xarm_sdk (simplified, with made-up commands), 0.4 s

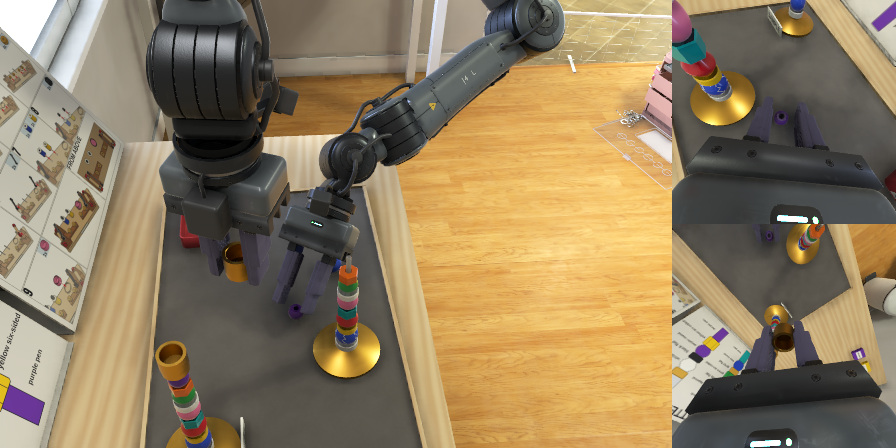R 572 -212 285, 0 0 -100, 67 74 0, 29. L 455 -121 42, 50 -61 -62, -77 -64 0, 32. Base. Camera 973 -292 738, -64 29 -71, 41 91 0
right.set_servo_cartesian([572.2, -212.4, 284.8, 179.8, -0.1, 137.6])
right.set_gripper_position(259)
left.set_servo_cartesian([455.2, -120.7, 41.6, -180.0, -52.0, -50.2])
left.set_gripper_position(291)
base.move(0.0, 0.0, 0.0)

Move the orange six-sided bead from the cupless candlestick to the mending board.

right.set_servo_cartesian([572.6, -212.2, 285.5, 179.8, -0.1, 137.6])
right.set_gripper_position(0)
left.set_servo_cartesian([474.6, -99.1, 118.0, -179.9, -52.1, -50.2])
left.set_gripper_position(355)
base.move(0.0, -0.1, 0.0)
